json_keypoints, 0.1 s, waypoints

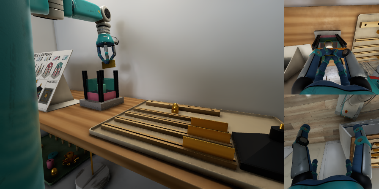R 354 -247 1051, 0 0 -100, 50 86 0, 126, tips 0 -73 123, 72 0 123, 0 72 123, -72 0 123. L 413 693 1012, 4 -11 -99, 90 -42 8, 3, tips 0 9 122, 9 0 122, 0 -8 123, -8 0 122. Base. Head 51 12. Camera 136 73 984, 61 76 -21, 78 -63 0
{"right": {"points": [353.6, -246.6, 1170.6, 316.9, -309.6, 1050.5, 390.7, -183.5, 1050.7], "thumb": [0.0, -72.6, 123.2], "index": [72.4, 0.0, 123.3], "middle": [0.0, 72.4, 123.3], "ring": [-72.4, 0.0, 123.3]}, "left": {"points": [408.7, 706.2, 1131.1, 423.8, 688.7, 1012.8, 403.2, 698.3, 1010.9], "thumb": [0.0, 8.6, 122.3], "index": [8.5, 0.0, 122.2], "middle": [0.0, -7.6, 122.6], "ring": [-7.5, 0.0, 122.4]}, "base": [0.0, 0.0, 0.000], "head": [0.895, 0.213]}

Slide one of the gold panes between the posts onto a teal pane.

{"right": {"points": [353.6, -246.0, 1170.7, 317.0, -309.7, 1050.9, 389.8, -183.0, 1050.5]}, "left": {"points": [406.9, 711.0, 1122.7, 420.6, 694.0, 1004.3, 402.6, 702.4, 1002.7], "thumb": [0.0, -1.2, 116.9], "index": [-5.3, 0.0, 113.8], "middle": [0.0, 7.7, 113.5], "ring": [7.7, 0.0, 113.4]}, "base": [-0.3, 0.0, 0.000], "head": [0.891, 0.212]}
